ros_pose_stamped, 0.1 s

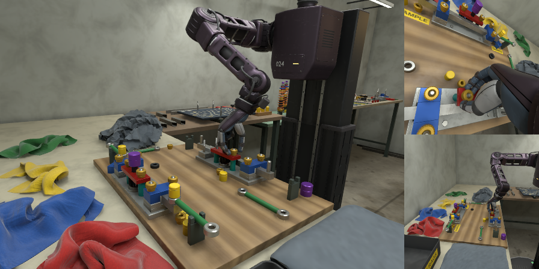R 386 35 96, -17 12 -98, 80 -56 -21, 20, tips 13 21 105, 20 54 105, 6 54 106, -8 36 47, -18 35 43. Base. Camera 879 545 319, -58 -78 -25, -81 59 3
pose: {position: {x: 0.3860, y: 0.0354, z: 0.0957}, orientation: {x: -0.882, y: -0.459, z: 0.047, w: 0.092}}
gripper: {position: 0.0203}
thumb: {thumb_x: 0.0134, thumb_y: 0.0212, thumb_z: 0.1047}
index: {index_x: 0.0205, index_y: 0.0545, index_z: 0.1054}
middle: {middle_x: 0.0056, middle_y: 0.0537, middle_z: 0.1056}
ring: {ring_x: -0.0081, ring_y: 0.0357, ring_z: 0.0470}
little: {little_x: -0.0182, little_y: 0.0349, little_z: 0.0428}
base: {forward: 0.0000, left: 0.0000, turn_left: 0.000}

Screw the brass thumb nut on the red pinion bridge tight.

pose: {position: {x: 0.3863, y: 0.0368, z: 0.0959}, orientation: {x: -0.728, y: -0.678, z: 0.070, w: 0.076}}
gripper: {position: 0.0258}
thumb: {thumb_x: 0.0134, thumb_y: 0.0192, thumb_z: 0.1047}
index: {index_x: 0.0205, index_y: 0.0566, index_z: 0.1054}
middle: {middle_x: 0.0057, middle_y: 0.0570, middle_z: 0.1057}
ring: {ring_x: -0.0081, ring_y: 0.0354, ring_z: 0.0472}
little: {little_x: -0.0180, little_y: 0.0347, little_z: 0.0430}
